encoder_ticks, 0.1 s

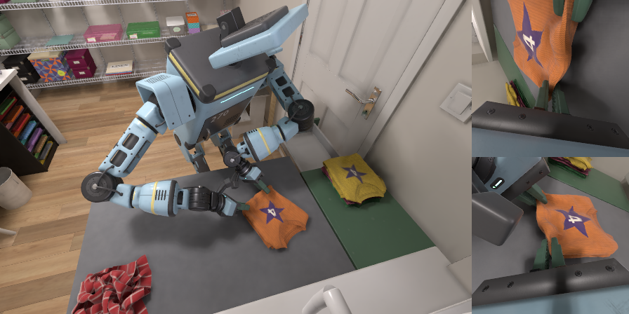R joints 43 66 -43 126 -103 33 -60, 414 -182 797, 34 72 -60, 90 -7 43, 7. L joints 109 -15 -116 97 48 -107 33, 415 -65 795, 68 30 -67, -71 5 -70, 9. Torso joints 386. Base. Camera 719 -510 1553, -51 46 -73, 67 74 0
2534,2799,1562,3478,879,2429,1364,7,3290,1874,731,3154,2595,836,2420,9,386,0,0,2048

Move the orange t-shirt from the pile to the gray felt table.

2534,2802,1564,3478,884,2427,1359,6,3292,1874,734,3155,2597,834,2419,9,386,0,0,2048
